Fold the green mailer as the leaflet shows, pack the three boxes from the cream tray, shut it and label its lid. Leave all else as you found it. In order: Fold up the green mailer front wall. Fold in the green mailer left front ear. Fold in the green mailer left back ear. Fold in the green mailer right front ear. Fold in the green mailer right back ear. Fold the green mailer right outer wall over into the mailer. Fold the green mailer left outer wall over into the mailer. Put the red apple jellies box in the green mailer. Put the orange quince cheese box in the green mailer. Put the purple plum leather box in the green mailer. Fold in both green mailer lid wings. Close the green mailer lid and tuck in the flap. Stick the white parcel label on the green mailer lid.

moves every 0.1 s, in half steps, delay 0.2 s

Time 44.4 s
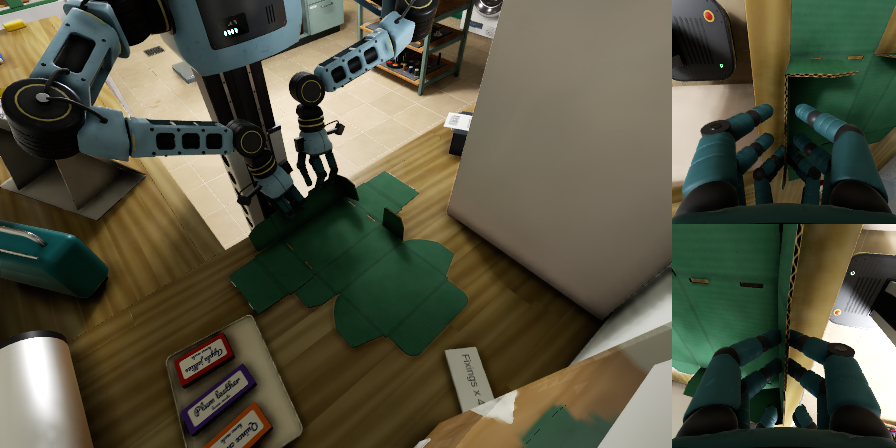C549 R468652389529596495435524572000t519493627i519505627m481505627r481493627e391565362 L485646407503595470563475426019t519518630i519482630m481482630r481517630e544572463

Lt500501500i500500501m500499500r500501500
Lt500502501i500497501m500498501r500503501
Lt500504502i500495502r500505502
Rt500516492r500535471 Lt500495499i500507498m500506499r500494499
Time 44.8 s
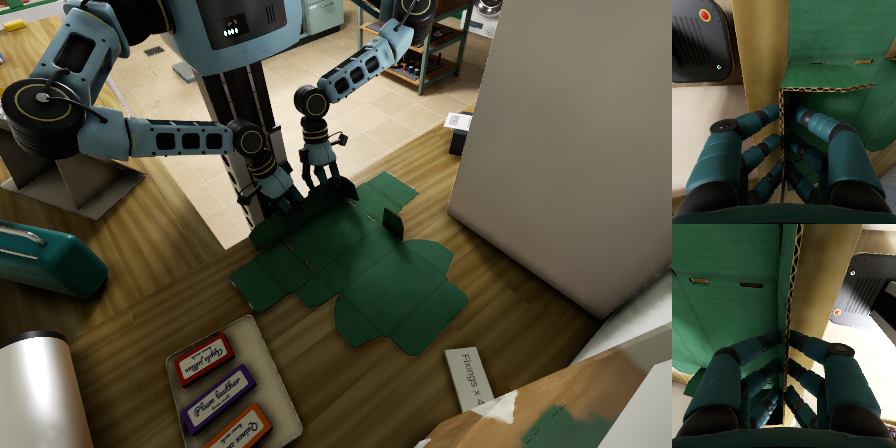C549 R468652389529596495435524572000t519493627i519505627m481505627r481493627e391565362 L486651405503595470563475426006t519512629i519490629m481490629r481510629e543574463

Lt500486494i500521490m500520491r500479491
Lt500496499i500505499m500505499r500495499
Rr500534472 Lt500493497i500512494m500511495r500488494
Ri500469475m500469474r500533473 Lt500484492i500525485m500523486r500475484
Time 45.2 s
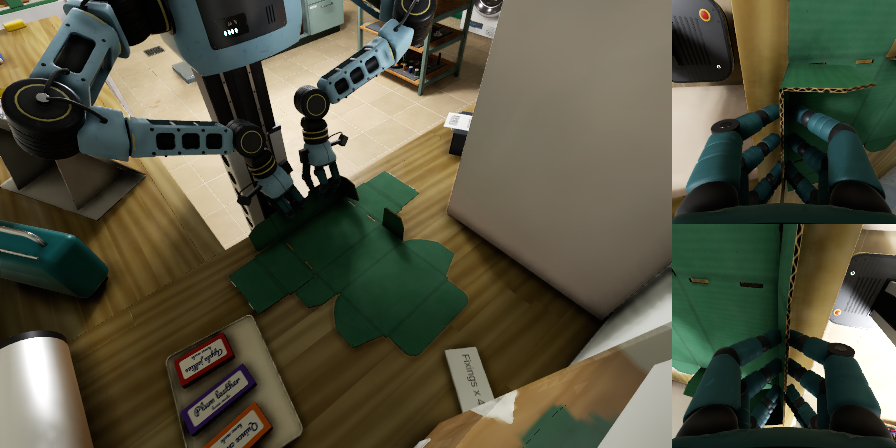C549 R468652389529596495435524572000t519493627i519505627m481505627r481493627e391565362 L486651405503595470563475426000t519509629i519493629m481492628r481508629e543574463

R502504501499500502500t500511495i500476483m500476483r500526482 Lt500477485i500534472m500533474r500465472
R501502503t500504498i500491495m500491495r500510495 Lt500477485i500534472m500533473r500465472
R501500503t500499500i500501500m500501500r500499500 L501500503
R501498503t500497500i500503500m500503500r500497500 L500504504i500534472
R499492502500498500500t500499500i500501500m500501500r500499500 L500506504t500478486
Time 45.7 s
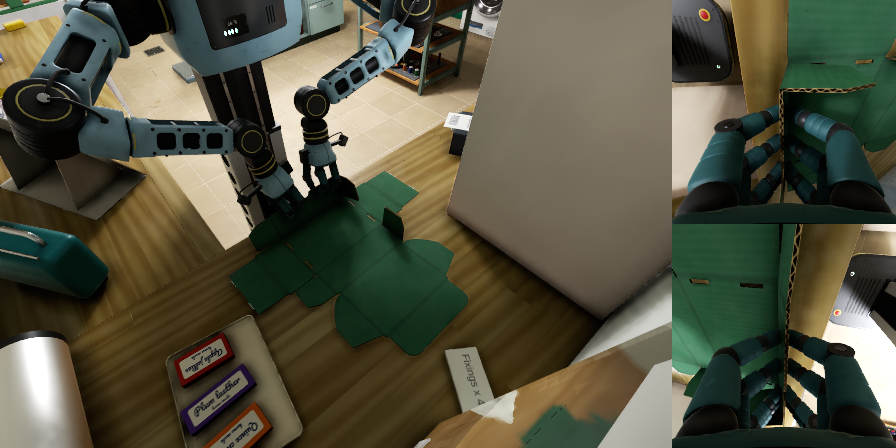C549 R468652389529596494435524572000t519492627i519505627m481505627r481492627e391565362 L486651405503595470563474426000t519507628i519495628m481494628r481507628e543574463

R496478505t500498500i500502500m500502500r500498500 L498508504
R492460510t500494501i500507501m500508501r500494501
R489444517t500490502i500514502m500515502r500490502 L501508503
R480438518499500502500t500491502i500514502m500514502r500491502e477470497
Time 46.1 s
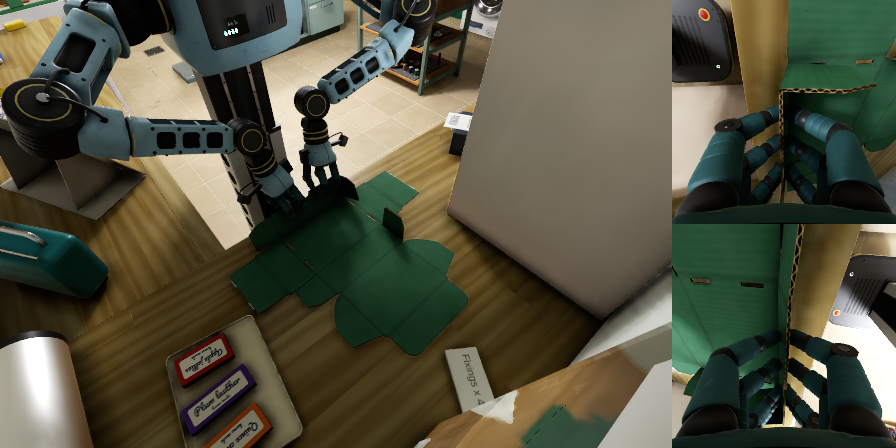C549 R468651389528596495434524572003t519490628i519509628m481509628r481490628e390565362 L486652405503595470563474426000t519507628i519495628m481494628r481507628e543574463

R456454508499502508500t500490502i500513502m500512502r500489502e463472500
R427478494500504515500t500492502r500491502e446474506
R399500478501506520500t500492501i500507501m500506501r500491501e420478515
R380510466499506523500t500493501i500506501m500506501r500492501
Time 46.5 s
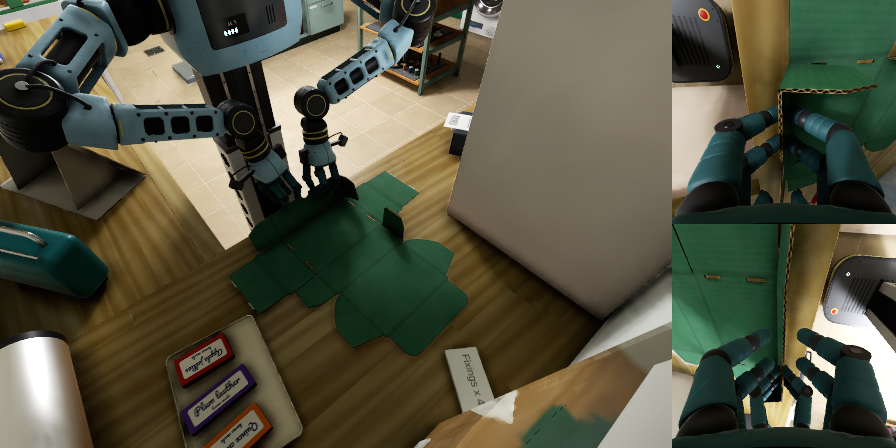C549 R464642391528596494434524572028t519479630i519523630m481523630r481480630e386560362 L486652405503595469563474426000t519507628i519495628m481494628r481506628e543574463

R371516461499506523500t500494500i500505500m500506500r500494500
R377520459499506523500t500496500i500504500m500505500r500495500
R404530465495506517500i500503500
R440546471490506509500t500499500
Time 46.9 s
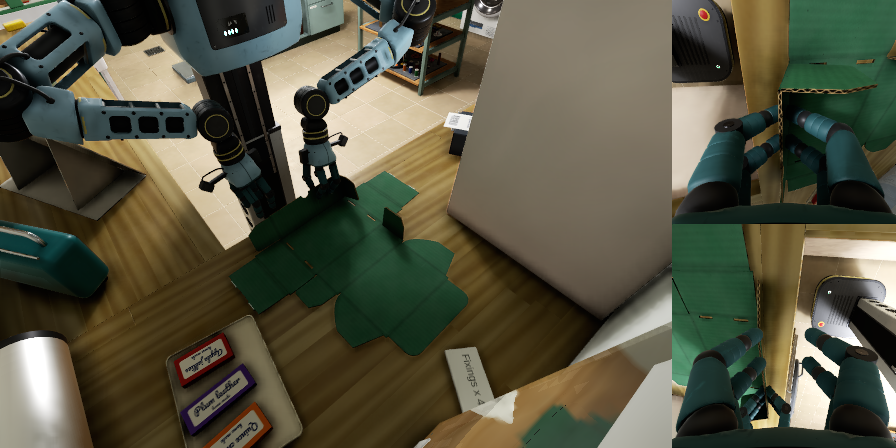C549 R446642387517598493434516574044t519469631i519530631m481530631r481470631e372557365 L486652405503595469563474426000t519507628i519495628m481494628r481506628e543574463

R478564474482504497500
R503576476480502490500
R511560483483500489500
hold
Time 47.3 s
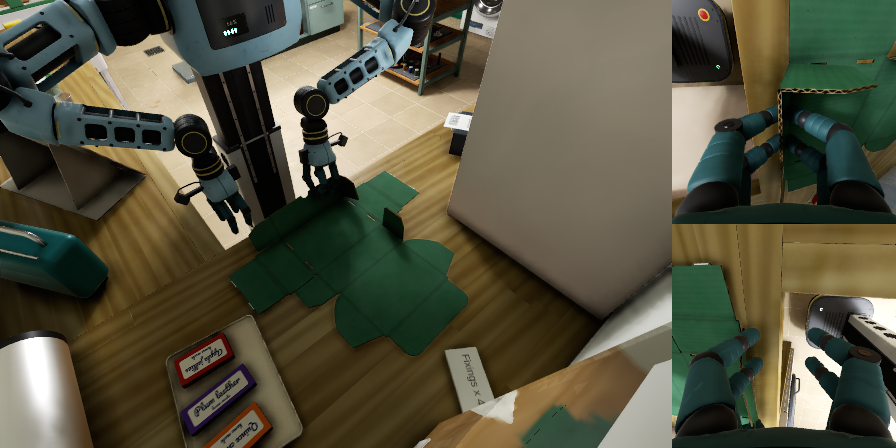C549 R434649381511599489436516575049t519467631i519533631m481532631r481467631e364558370 L486652405503595469562474426000t519507628i519495628m481494628r481506628e543574463

R504512500
hold
hold
hold
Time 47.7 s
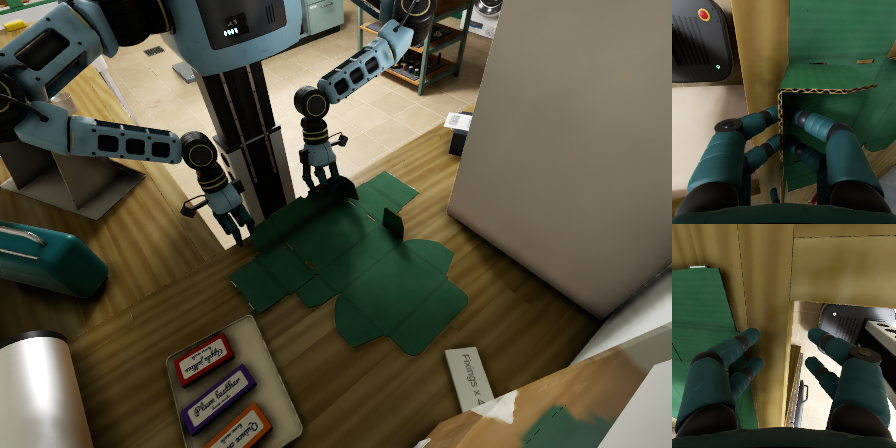C549 R435656379515597482437524574049t519467631i519533631m481533631r481467631e366562369 L486652405503595469563474426000t519507628i519495628m481494628r481506628e543574463

Lt500479487i500534471
hold
R502500501
Rr500499500
hold
R502500501r500499501
hold
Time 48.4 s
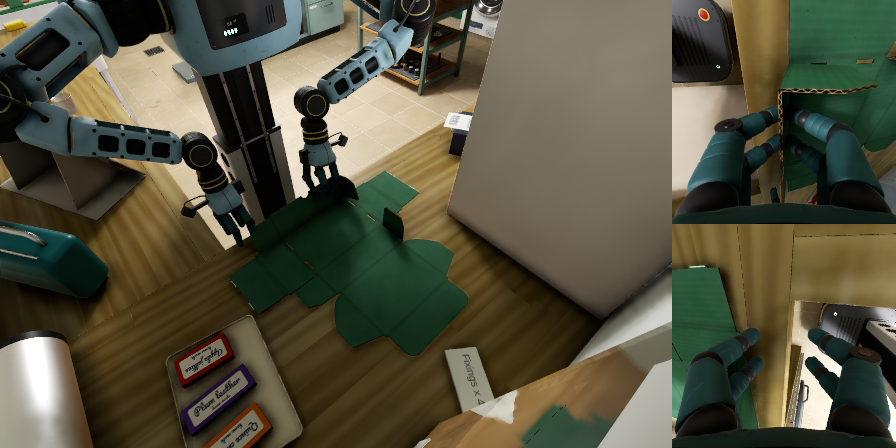C549 R435657379516597481437524574049t519467631i519533631m481533631r481467631e366562369 L486652405503595469563474426000t519507628i519495628m481494628r481506628e543574463

hold
R517490485
R531482472498500499500t500501500i500499500m500498500r500502500
R544476462m500499500
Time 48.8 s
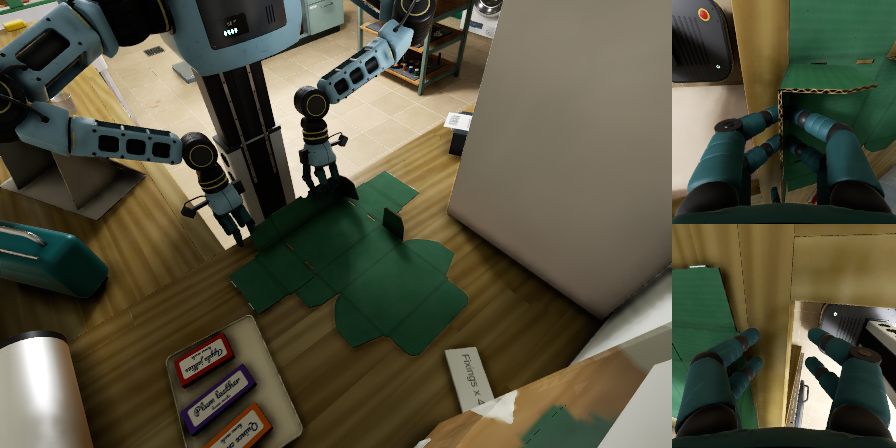C549 R435657378516597481437524574049t519467631i519533631m481533631r481467632e366562369 L486652405503595469563474426000t519507628i519495628m481494628r481507628e543574463

R552476463499500497500r500502499
R557476471t500505499i500493499m500493499r500507498
R563478482t500501500i500499500m500499500r500501500
R567482499t500504499i500494499m500494499r500505499
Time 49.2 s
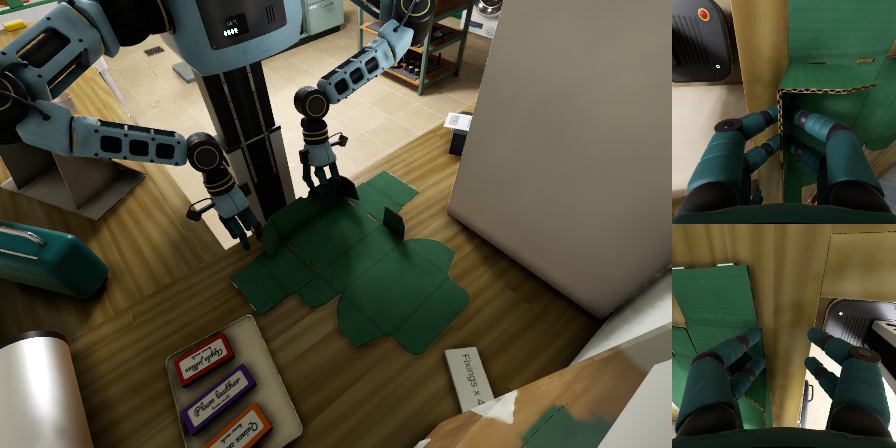C549 R442653372516597481437525573047t519468631i519532631m481532631r481471631e369561367 L486652405504595469563474427000t519507628i519495628m481494628r481507628e543574463

R568486514t500500501i500500501m500499500r500499500
R562490529t500504499i500495499m500494499r500504499
R556494538t500500501i500501501m500501501r500499501
R543498539t500506499i500491499m500492499r500508499
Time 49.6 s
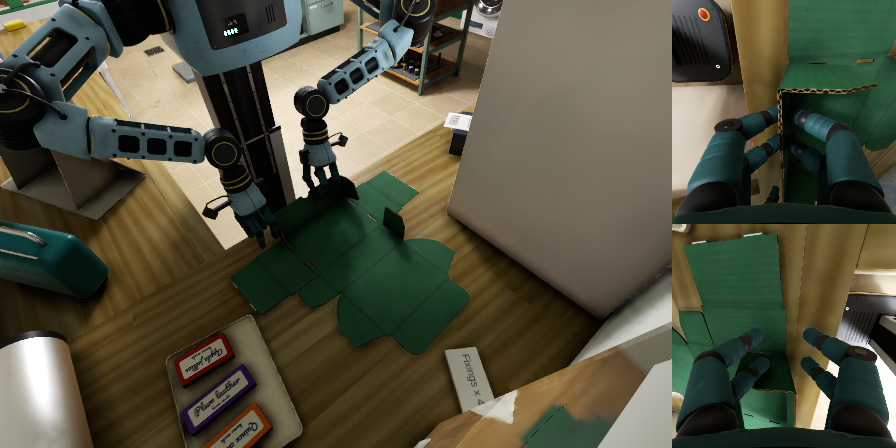C549 R453651372517597481437525573040t519471631i519528631m481527630r481475630e378561364 L486652405504595469563474427000t519507628i519495628m481494628r481507628e543574463

R531500536t500512497i500481495m500482495r500518495
R520502530t500522492i500467486m500468486r500532486
R516502524t500521491i500469484m500468484r500532483
R513500520t500508497i500487494m500480491r500516492 Lt500479488i500535470
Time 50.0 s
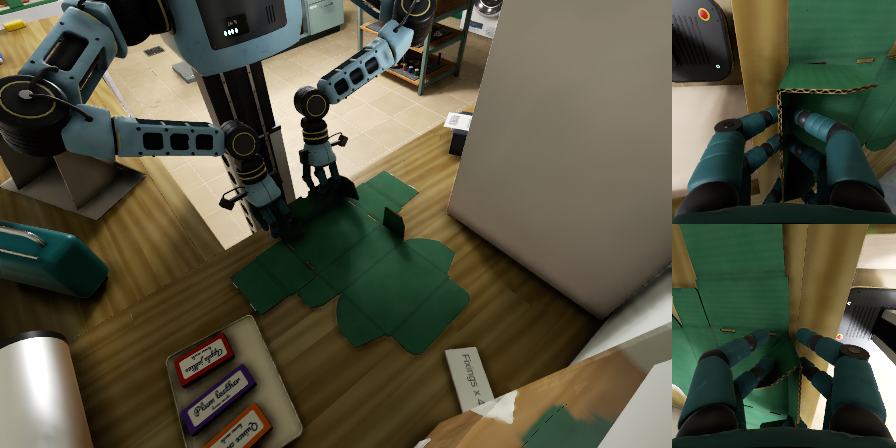C549 R459650378516597481437525574018t519481629i519515628m481519629r481485629e386564362 L486652405504595469563474427000t519507628i519495628m481494628r481507628e543574463

R511500520t500489506i500515509m500508504r500488507
R511500522t500492505i500512507m500503502r500492505
R508502518i500509506m500502502r500494504
R504504517t500508497i500492497m500487495r500512495
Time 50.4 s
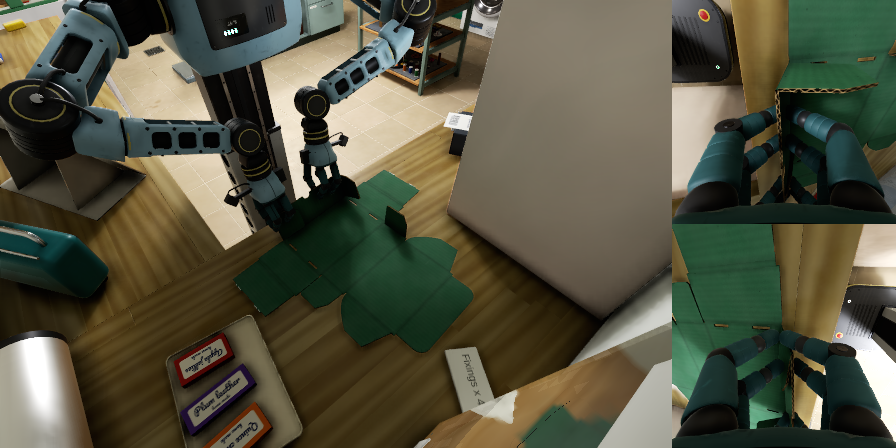C549 R461651380517597480437526573004t519486629i519506626m481514629r481491628e389565362 L486652405504595470563474427000t519507628i519495628m481494628r481507628e543574463

R502502512t500519491i500474485m500473485r500527484
R501502509t500523488i500468478m500468479r500533477
Rt500514492i500473481m500474483r500530480
R500496504t500507497i500480488m500481490r500523487
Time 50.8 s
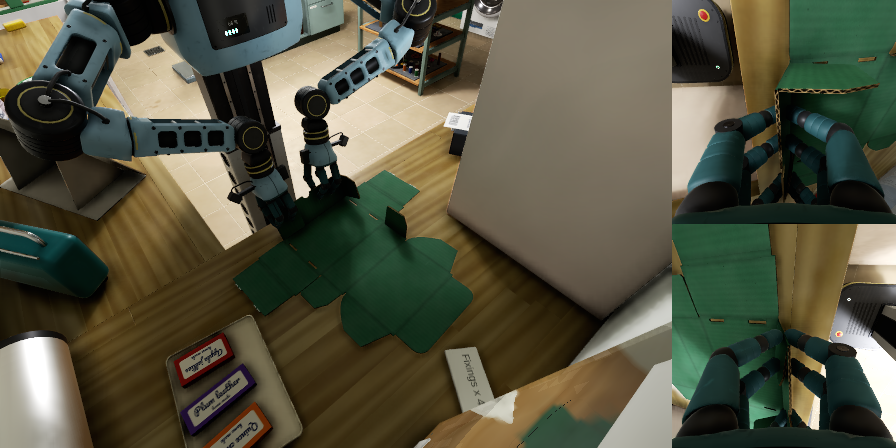C549 R462651382517597481437526574000t519493626i519507628m481509627r481489629e390566362 L486652405504595470563474427000t519507628i519495628m481494628r481507628e543574463

R499494502t500496503i500498499m500497500r500506498
R496488498t500488505i500510503m500509503r500493502
R494482493t500484505i500515503m500514503r500488502
R492474488i500516503m500514503r500487502e486478497
R488472487t500493501i500510501r500488501
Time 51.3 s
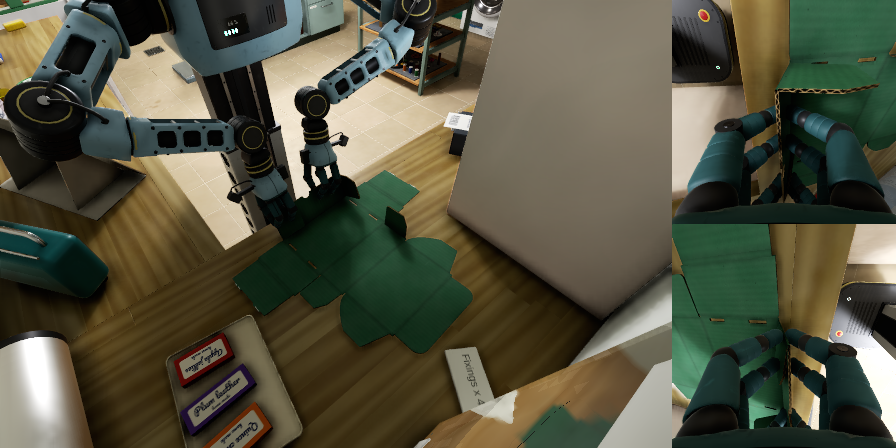C549 R462651382517597481437526574004t519490628i519510629m481511629r481488630e390566362 L486652405504595470563474427000t519507628i519495628m481494628r481507628e543574463

R483464489t500496500m500505500r500491500
R478458491t500495500i500505500m500505500r500491500
R473450493r500496500
R471448497r500501500
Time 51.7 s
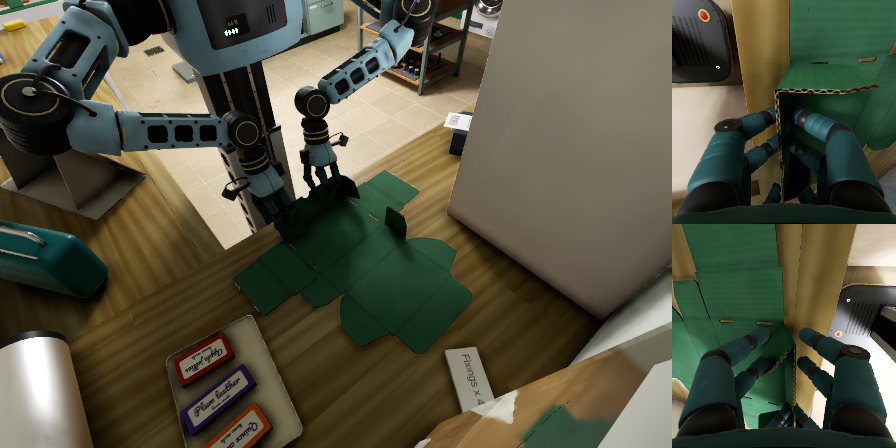C549 R460646381517597481437526573031t519477631i519524631m481524631r481473631e387563362 L486652405504595470563474427000t519507628i519495628m481494628r481507628e543574463

R479462498i500501500m500501500r500503500
R489478500r500503500
hold
hold
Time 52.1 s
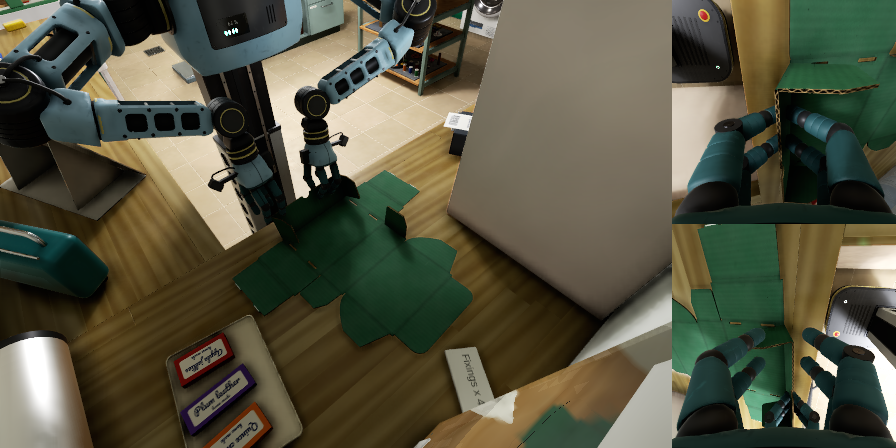C549 R456639380517597481437526573038t519473631i519527631m481527631r481471631e380559363 L486652405504595470563474427000t519507628i519495628m481494628r481507628e543574463

hold
hold
hold
hold
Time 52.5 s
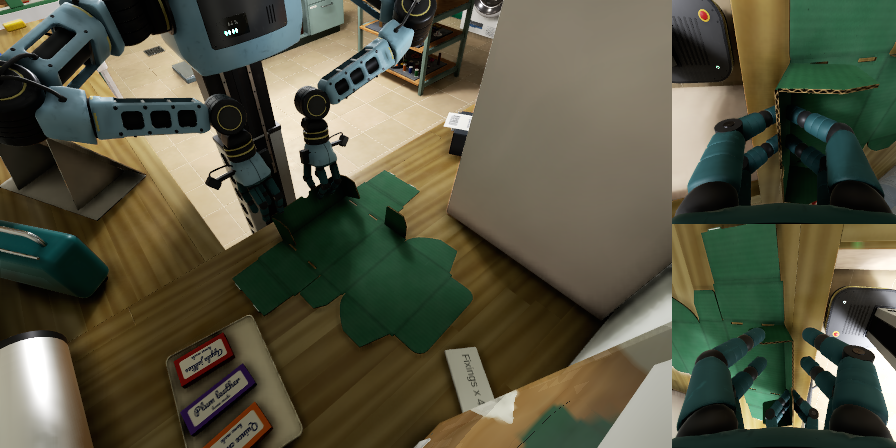C549 R456638379517597481437525573038t519473631i519527631m481527631r481472631e380558363 L486652405504595470563474427000t519507628i519495628m481494628r481507628e543574463

R497500501
hold
Lt500480488i500535468
R498500499
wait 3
R503500482505514498500 L494506509500506500500
R509500463512528498500i500501500 L491506516500510500500
R513500447517538496500 L489504521502512501500
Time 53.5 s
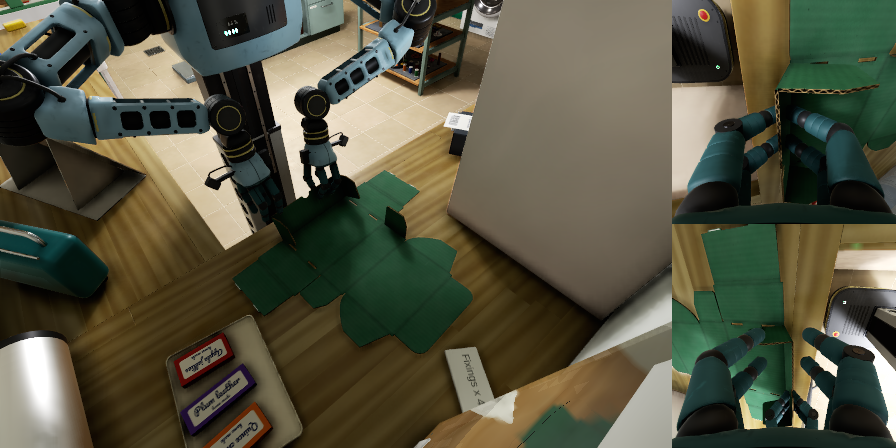C549 R455638379517597481437525574038t519473631i519527631m481527631r481472631e380558363 L486652405504595469563474427000t519507628i519495628m481494628r481507628e543574463

R514500443519542497500t500499500m500501500 L488504523501514503500
R514500445519544495500
R515498448519544495500e505492498 L494502515501508503500
R515500448519544495500
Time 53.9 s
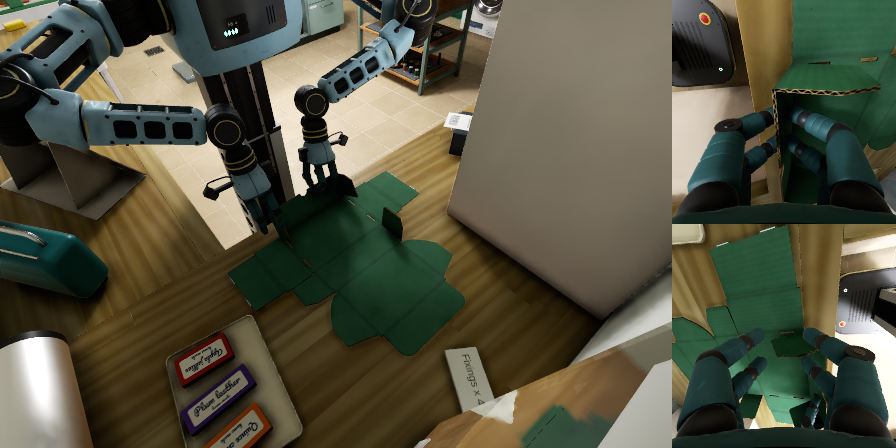C549 R457638371515598487454519587039t519472631i519528631m481527631r481472631e379558363 L485652407502595469558474423000t519507628i519495628m481494628r481507628e544574464

R517498448519542495500i500501500m500501500r500499500
R516500450519544497500 L498504504500502500500
R517500453519544497500t500499500 L498504504
R515502457519544497500
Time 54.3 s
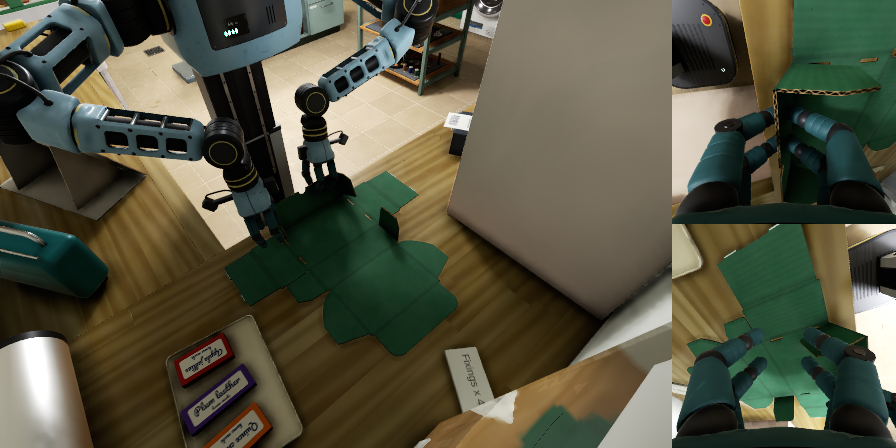C549 R460638362515599494477509597040t519472631i519528631m481528631r481472631e379557363 L484652409501595469556474422000t519507628i519495628m481494628r481507628e544574465

R515502457519542495500
R515502458519542495500
R514500460519544495500i500501500m500501500
R515500463519544495500
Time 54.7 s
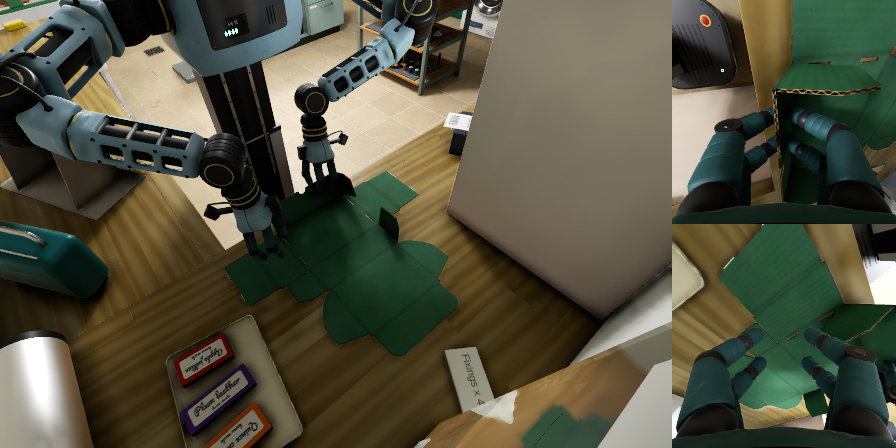C549 R462639355516599500499500600041t519471631i519528631m481528631r481471631e381558362 L484652409501595469556474421000t519507628i519495628m481494628r481507628e544574465

R515500463519544495500t500499500r500499500
R514502465519542497500
R514504467519542497500i500501500m500501500 Lt500480489m500533472
R513502468519544497500
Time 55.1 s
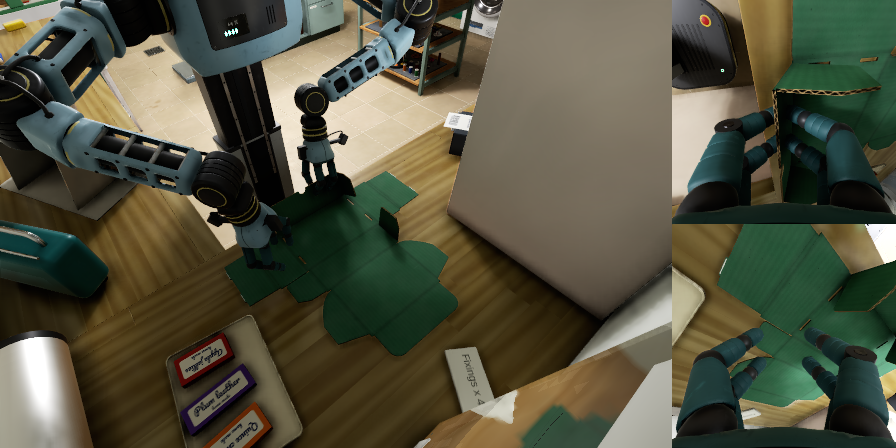C549 R465639348520598508526487596042t519471631i519529631m481529631r481471631e383560362 L484652409501595469556474421000t519507628i519495628m481494628r481507628e544574465

R512502470519544495500r500499500
R511502472519544495500
R509502473519544495500t500499500i500501500m500501500
R508502475519544497500 L500500504500500504500
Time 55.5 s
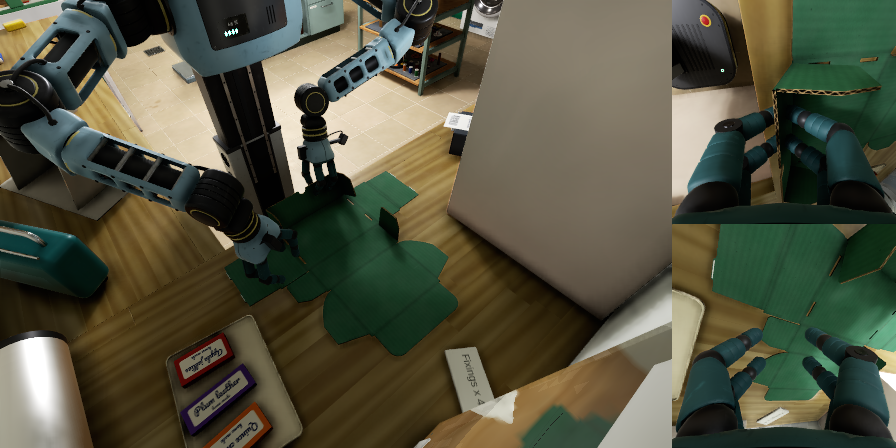C549 R467639343525596514548476584043t519470631i519530631m481530631r481470631e385561362 L484652409501595469556474421000t519507628i519495628m481494628r481507628e544574465

R509504478519542497500 L500498504498500506500
R509512484516536498500 L502494505497500507500
R509522493512528496500 L504490506494500509500
R510540502 L505486509494500510500
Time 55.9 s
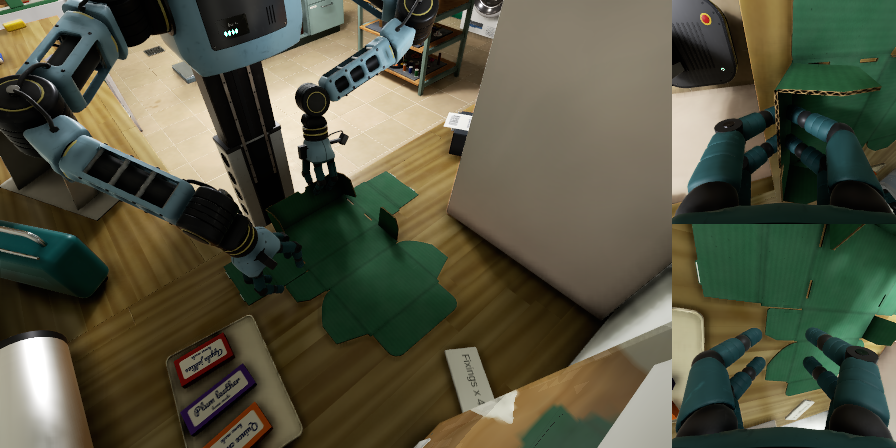C549 R468640338531594517566466567044t519470631i519530631m481530631r481470631e387563362 L484652409500595468556474422000t519507628i519495628m481494628r481507628e545574465

R511558509503508499500 L506484507492500510500
R514574512 L504484506492500510500
R516578515 L504488506
R512558513 L503492503496500505500
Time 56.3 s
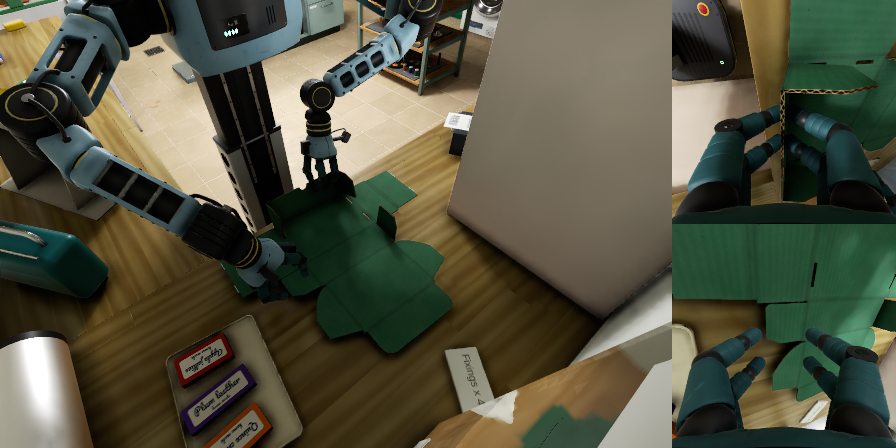C549 R470647338533592519571462559044t519470631i519530631m481530631r481470631e389566362 L485650409495594465558474423000t519507628i519495628m481494628r481507628e547573469

R507532509
hold
hold
hold
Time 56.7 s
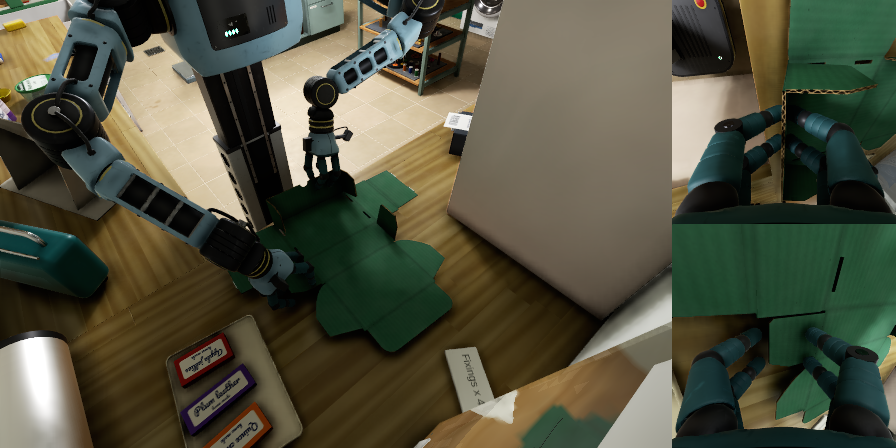C549 R472656339533592519572462559044t519470631i519530631m481530631r481470631e394571363 L486649410493593463558474423000t519507628i519495628m481494628r481507628e549573471

hold
L498500504499502502500
hold
hold
R500498504 L499498502
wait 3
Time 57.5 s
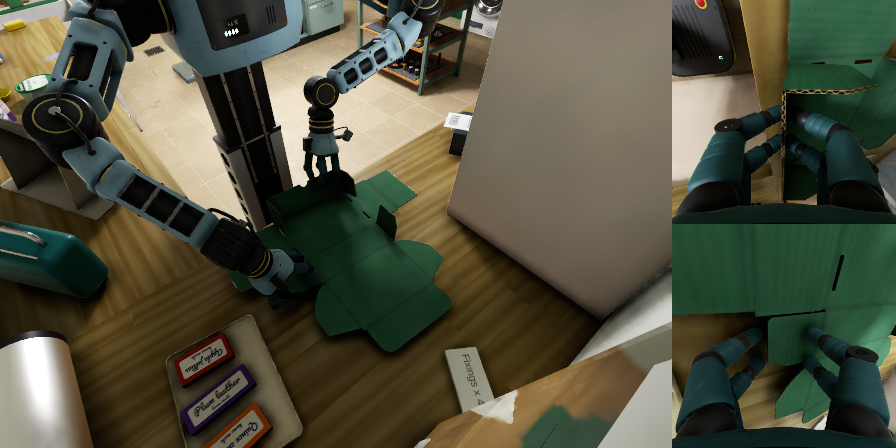C549 R472656340533593518572463559045t519470631i519530631m481530631r481470631e394571363 L485649410493593464558474423000t519507628i519495628m481494628r481507628e549573471

R516498515
R529498525e522496498
R536496530 L499502502500500500500
R532490528 L499504502502500496500
R526478526 L497510501505500493500
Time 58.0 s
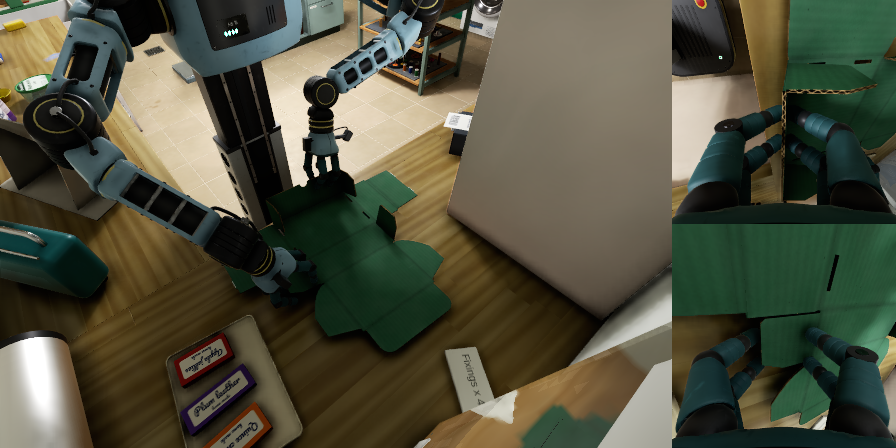C549 R474656341533593518572463559045t519470631i519530631m481530631r481470631e395571363 L485649410493593464558474423000t519507628i519495628m481494628r481507628e549573471

R525462523 L494514500508500490500
R527454524 L493518497509500489500
R534452529t500501500 L491518496508502490500
R542462534506500502500 L494514500505502493500e484500476
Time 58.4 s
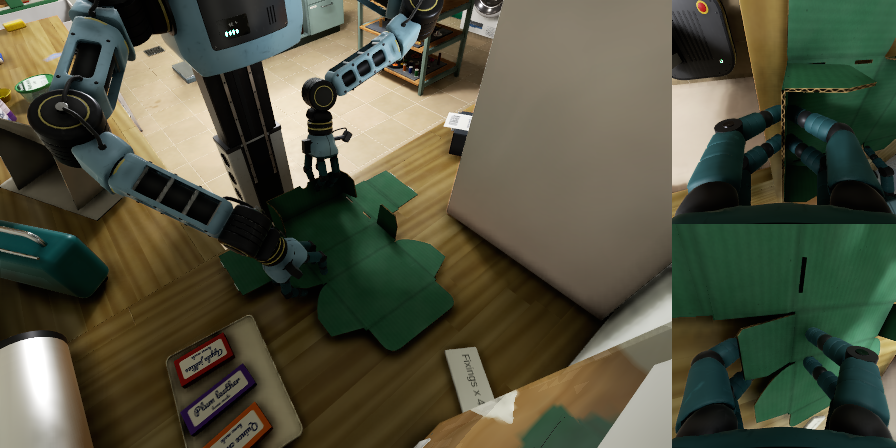C549 R479654345533593518572463559045t519469631i519530631m481530631r481470631e397570363 L485650409496594466558474422000t519507628i519495628m481495628r481507628e547573469

R549476539509500506500 L497508501
R554492541510500508500r500501499
R554506541508500507500
R551518538
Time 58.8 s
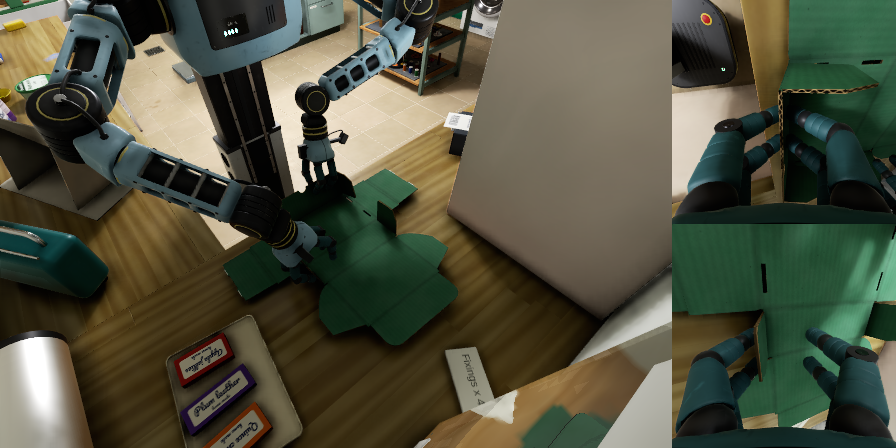C549 R485647349532593520572462558045t519469631i519530631m481530631r481468632e400567362 L484652409500595469556474422000t519507628i519495628m481495628r481507628e545574465

R545530538r500502500
R536540530t500501500r500502500
R527544524
R516534515r500502500
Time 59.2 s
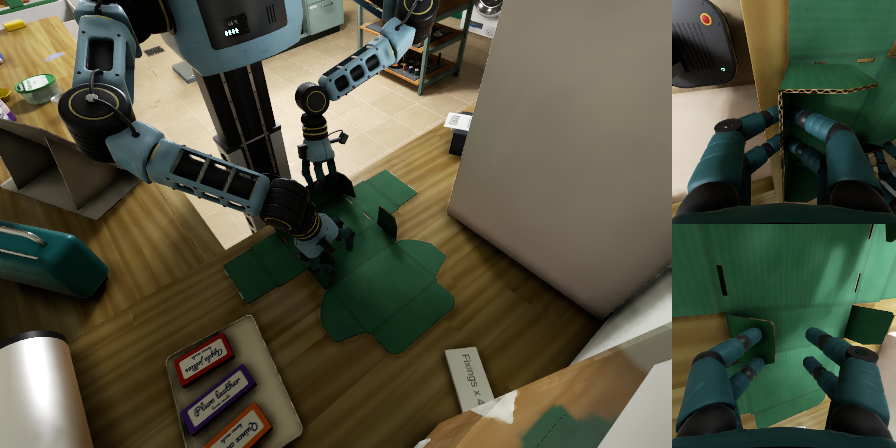C549 R494650356529593523573463557045t519469631i519530631m481530631r481469631e410569364 L484652409500595469556474422000t519507628i519495628m481495628r481507628e545573465

Rr500502500
R499498502
R494486498t500499500
R487466490
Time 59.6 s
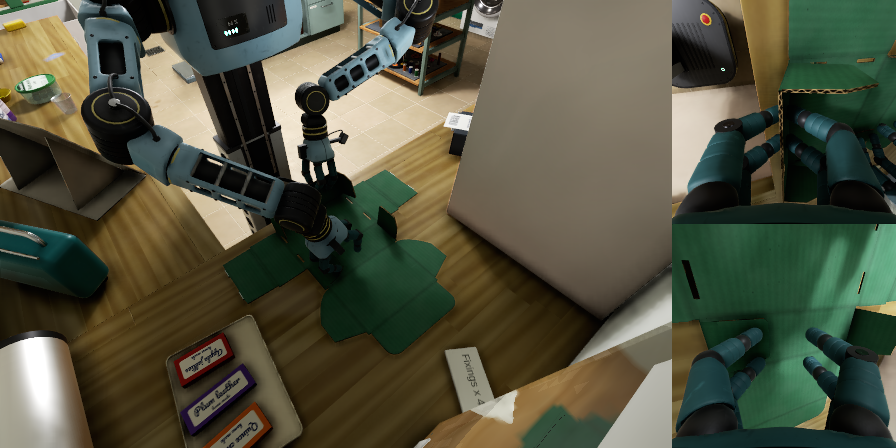C549 R497654358529593523573463557044t519470631i519530631m481530631r481470631e414572366 L484652409501595469556474422000t519507628i519495628m481495628r481507628e545573465

R475448481r500499500
R465438475
R458438470r500498500
R456436469
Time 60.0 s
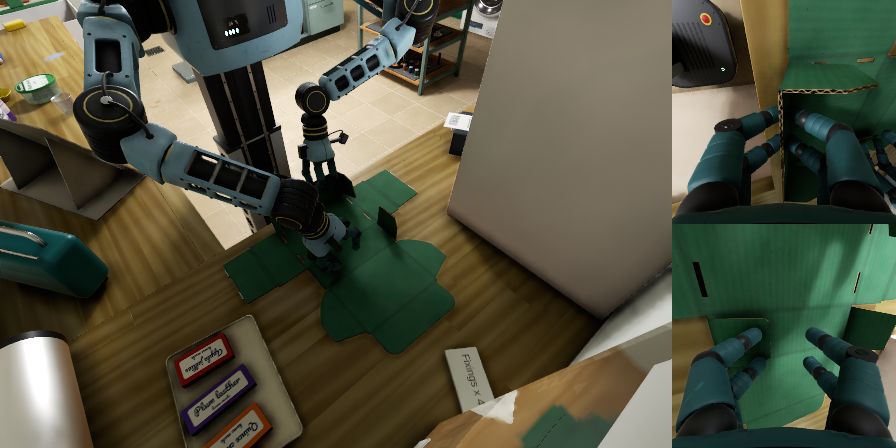C549 R496652358529593523573463557045t519469631i519530631m481530631r481471631e411570364 L484652409500595469556474422000t519507628i519495628m481495628r481507628e545573465

R460440471
R471456480
R485476490
hold
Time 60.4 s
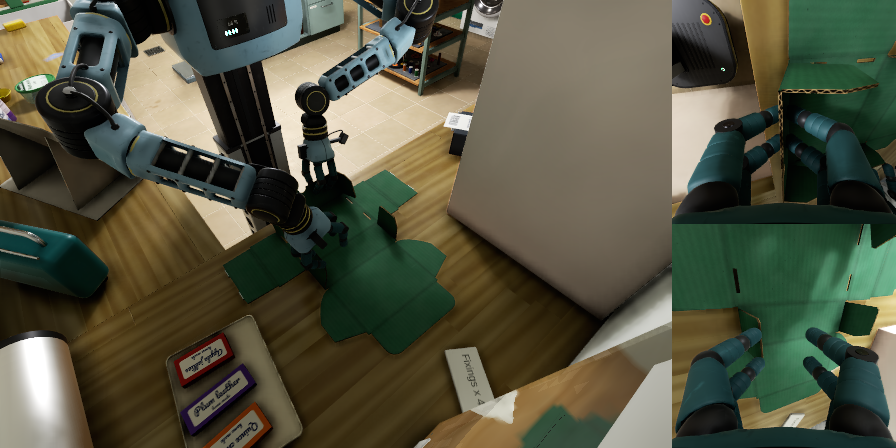C549 R489640352530593523573463557045t519469631i519530631m481530631r481470631e403565362 L484652409500595469556474422000t519507628i519495628m481495628r481507628e545573465

hold
hold
hold
hold
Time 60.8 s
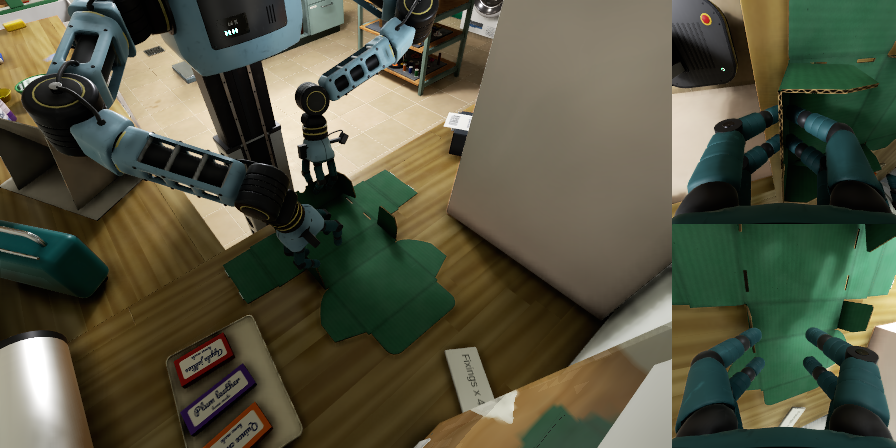C549 R487637351529593523573463557045t519469631i519530631m481530631r481469631e401563361 L484652409500595469556474422000t519507628i519495628m481495628r481507628e545573465

hold
hold
R498500499
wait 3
R455504493m500501500
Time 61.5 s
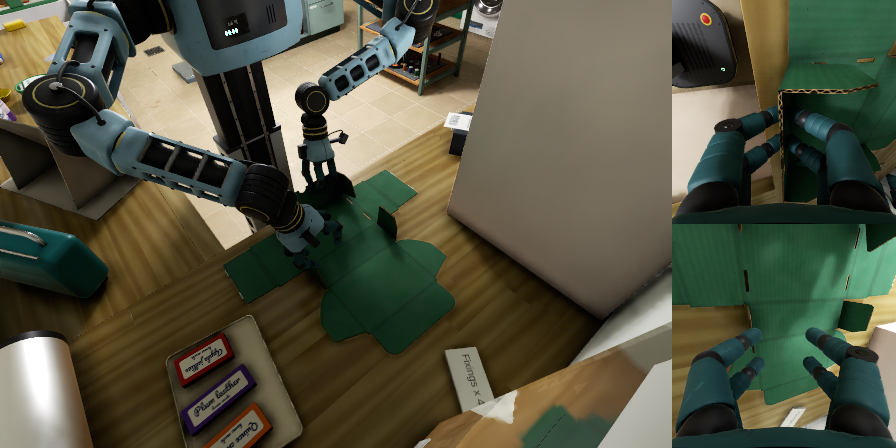C549 R487638350529593523573463557045t519469631i519530631m481530631r481469631e401563361 L484652409500595469556474422000t519507628i519495628m481495628r481507628e545573465

R412508484499500502500t500499500i500501500r500499500
R374514475
R362518472498502504500i500502500m500502500r500498500
R363522475 L499504502
R370524475498500504500t500499500 L501502503498502504500
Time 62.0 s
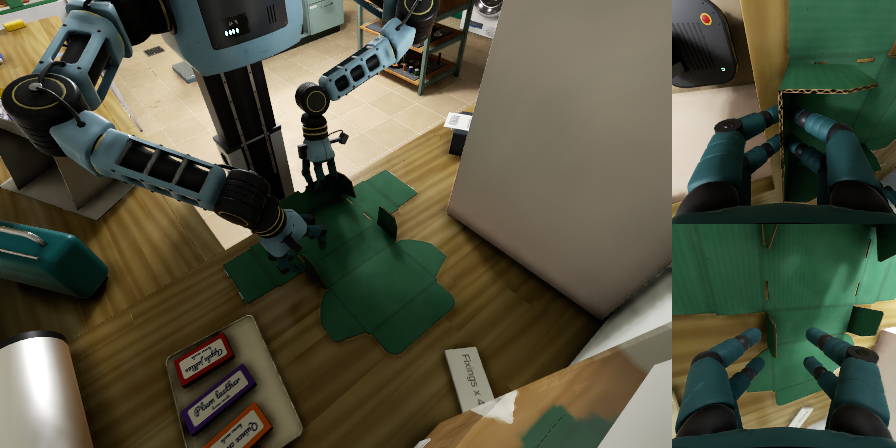C549 R476639348529593523574463557046t519469631i519531631m481531631r481469631e392563361 L484652409500595469556474422000t519507628i519495628m481495628r481507628e545573465

R379528479496500505500 L503498503498502506500
R394530481t500499500i500501500m500501500 L503494503494500509500
R416538488 L504490506494500509500
R443544492498500504500 L506486507494500509500
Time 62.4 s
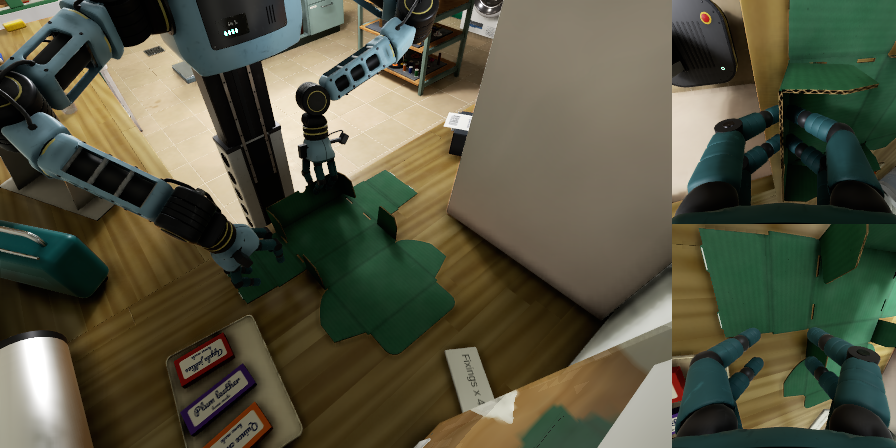C549 R455643344528594521574465557048t519468631i519532631m481532631r481468631e376562364 L484652409499595468556474422000t519507628i519495628m481494628r481507628e545573466

R468558498 L506486507494502509500
R488566502e521518496 L504488506
R498554504
L501496503
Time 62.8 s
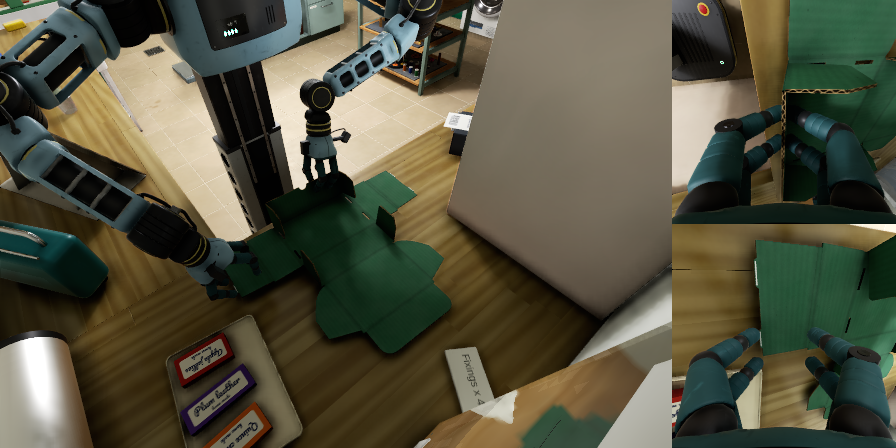C549 R443650342526594520575467557049t519467631i519533631m481533631r481468631e371563367 L485650409495594466557474422000t519507628i519495628m481494628r481507628e547573469

hold
hold
hold
hold
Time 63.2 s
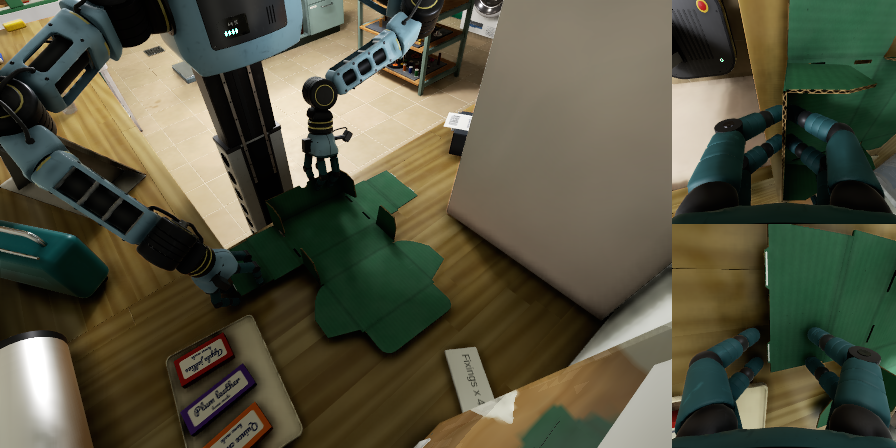C549 R443657342526594520575467557049t519467631i519533631m481533631r481468631e373565366 L485649409494593465557474422000t519507628i519495628m481494628r481507628e548572470

hold
hold
R503498503
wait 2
Li500534470r500465472
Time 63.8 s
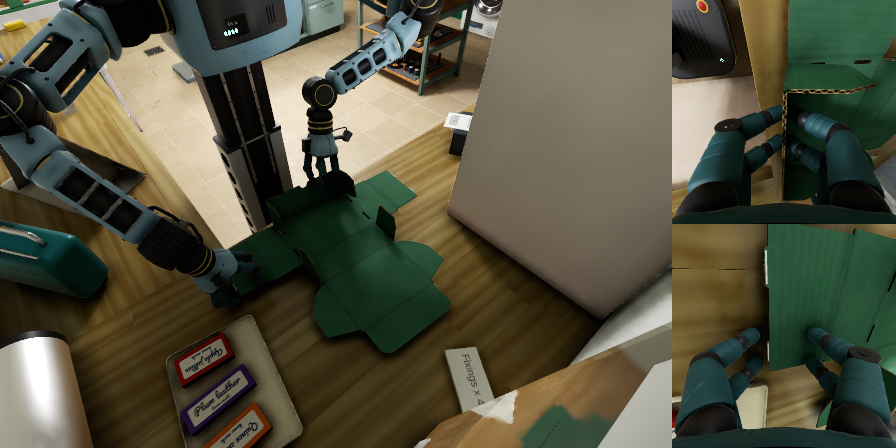C549 R443657342526595520575467557049t519467631i519533631m481533631r481468631e373565366 L485649409494593465557474422000t519508628i519495628m481494628r481507628e548572470

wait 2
R516496515
R528494527
R535488536 L498500504500498500500
R529476540 L499502502501500498500
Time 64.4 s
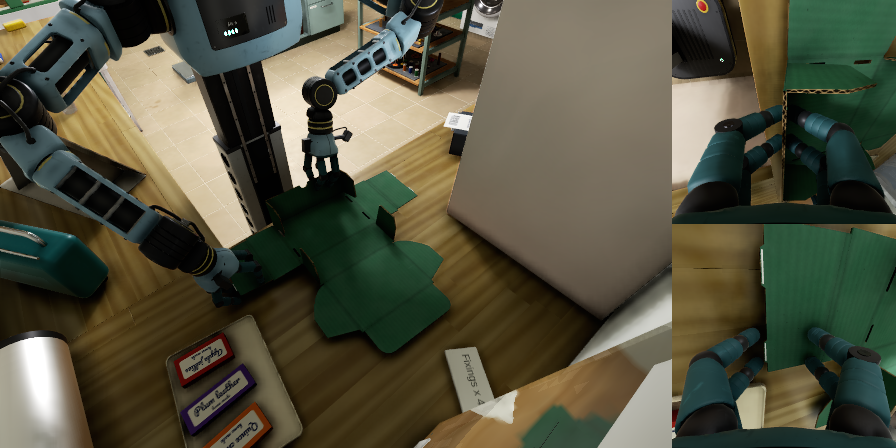C549 R444657343526595520575467557049t519467631i519533631m481533631r481468631e374565366 L485649409494593465557474422000t519507628i519495628m481494628r481507628e548572470

R523452539 L497508501504500495500
R518430540 L494514500506500491500
R520414541 L494518500506500491500
R526412547 L494516498506500491500
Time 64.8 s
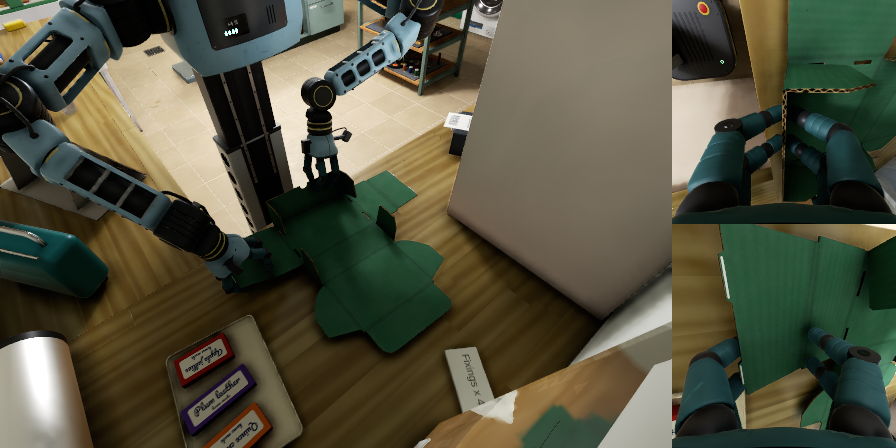C549 R449653348526595520575468557049t519467631i519533631m481533631r481467631e374564366 L485649409495594466557474422000t519507628i519495628m481495628r481507628e548573469

R535418553r500501501 L496512498
R543426559
R549436565
R557446568
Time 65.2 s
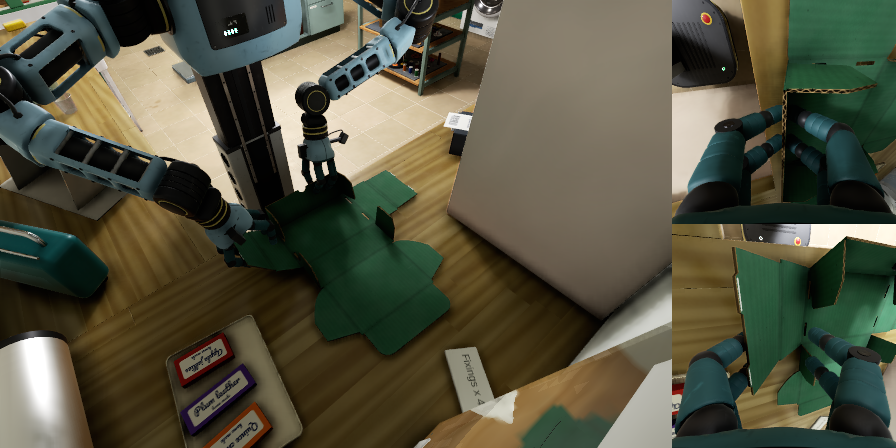C549 R453638356526595520575468557049t519467631i519533631m481533631r481466631e371559366 L484652409500595469556474421000t519508628i519495628m481495628r481507628e545574465

R560458570e536488485
R564468571
R564480565r500502499
R564492560
